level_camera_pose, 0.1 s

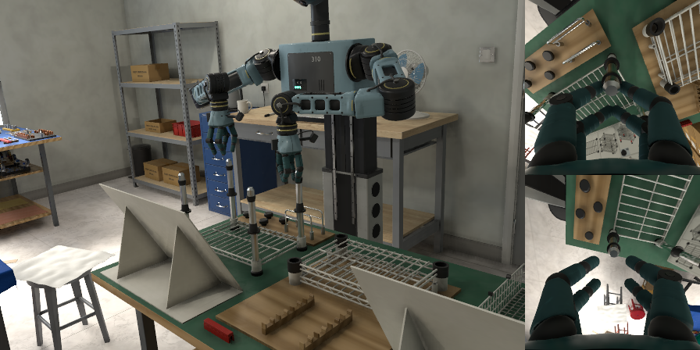R -155 343 1618, 0 100 0, -52 0 -85, 34, tips 19 -25 131, 19 25 131, -19 26 131, -19 -26 131. L 54 396 1392, 0 100 0, 26 -1 -97, 15, tips 19 14 130, 19 -17 130, -19 -5 126, -19 5 126. Base. Camera 627, -2 26 96, 100 7 0
R461586655500600500448500415034t500500500i500500500m500500500r500500500 L514599598500600500526499403015t500500500i500500500m500500500r500500500 B500500500

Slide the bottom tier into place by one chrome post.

R461586654500600500448500415034 L514598599500600501515501401000t500479489i499535479m500519488r500481488
